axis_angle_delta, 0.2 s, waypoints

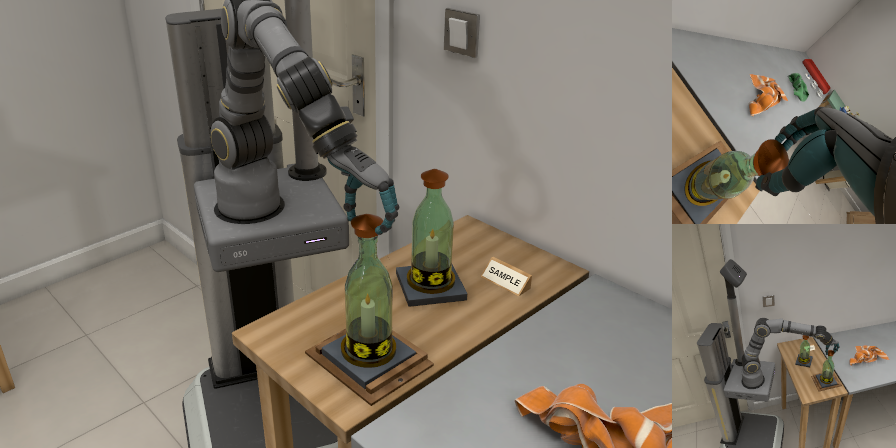R 542 113 264, 4 -2 -100, 82 57 2, 42, tips 13 4 104, 20 59 105, 5 59 105. Base. Camera 1392 -170 774, -84 23 -50, 28 96 -4

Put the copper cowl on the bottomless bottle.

position: 0.0 0.1 -0.7; rotation: -0.44 -0.90 0.03 0.3; gripper: 2.7; thumb: 0.0 0.8 0.0; index: -0.1 -0.4 -0.1; middle: 0.0 -0.5 -0.1
base: 0.0 0.0 0.0
